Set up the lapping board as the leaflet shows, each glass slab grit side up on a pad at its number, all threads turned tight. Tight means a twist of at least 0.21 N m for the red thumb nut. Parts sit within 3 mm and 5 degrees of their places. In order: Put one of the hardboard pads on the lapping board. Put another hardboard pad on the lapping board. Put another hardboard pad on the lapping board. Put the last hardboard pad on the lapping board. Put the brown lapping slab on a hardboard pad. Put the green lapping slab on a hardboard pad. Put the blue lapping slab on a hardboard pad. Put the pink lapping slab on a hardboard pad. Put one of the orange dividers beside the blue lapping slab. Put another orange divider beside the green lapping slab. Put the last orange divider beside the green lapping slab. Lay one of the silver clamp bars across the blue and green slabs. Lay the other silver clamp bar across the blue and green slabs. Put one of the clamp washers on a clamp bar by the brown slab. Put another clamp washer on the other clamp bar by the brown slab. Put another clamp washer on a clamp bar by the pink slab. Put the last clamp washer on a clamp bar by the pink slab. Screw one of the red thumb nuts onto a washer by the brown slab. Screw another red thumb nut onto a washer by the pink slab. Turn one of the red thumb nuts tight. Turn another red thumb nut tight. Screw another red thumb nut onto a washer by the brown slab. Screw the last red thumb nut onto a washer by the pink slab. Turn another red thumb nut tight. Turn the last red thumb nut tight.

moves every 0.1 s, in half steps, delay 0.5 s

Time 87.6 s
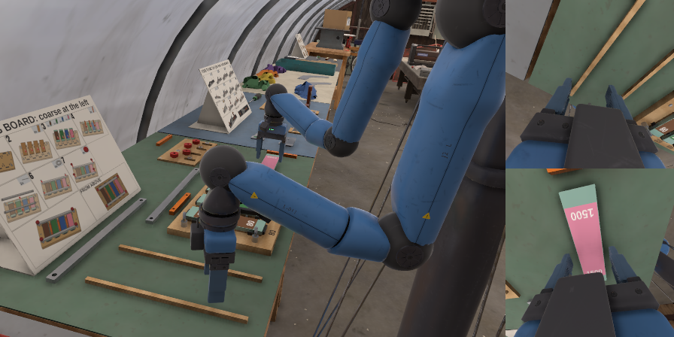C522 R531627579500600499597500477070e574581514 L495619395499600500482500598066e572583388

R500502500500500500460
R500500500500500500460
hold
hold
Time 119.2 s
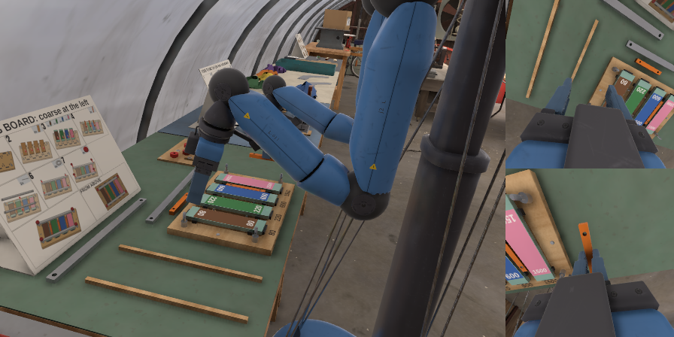C522 R524615550500600501526499597013e594576517 L481592435476597506499493600066e562576415

R459502381
R463502393
R473510421
R483520452
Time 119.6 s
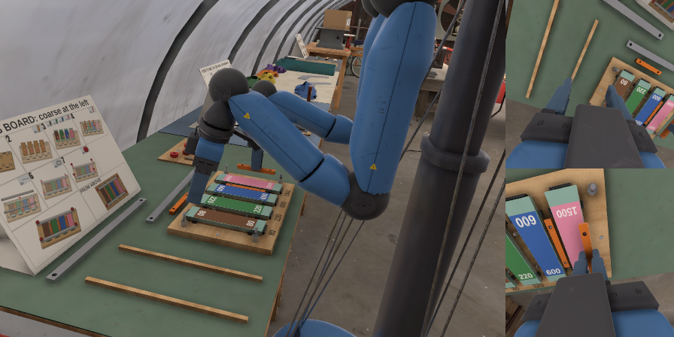C522 R515615523500600501525499597013e591576520 L481592435476597506499493600066e562576415

R493522480
R498518495
R500516500
R500514500
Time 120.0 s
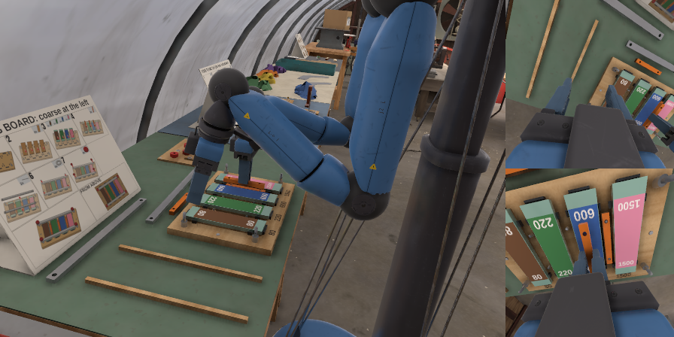C522 R507615499500600501525499597013e581576518 L481592435476597506499493600066e562576415

R500508500
hold
hold
hold
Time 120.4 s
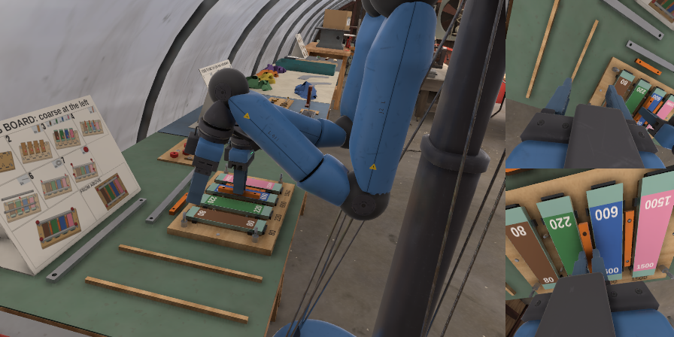C522 R505620495500600500525500597013e580576518 L481592435476597506499493600066e562576415

hold
R501502498
R501504498
R500508500
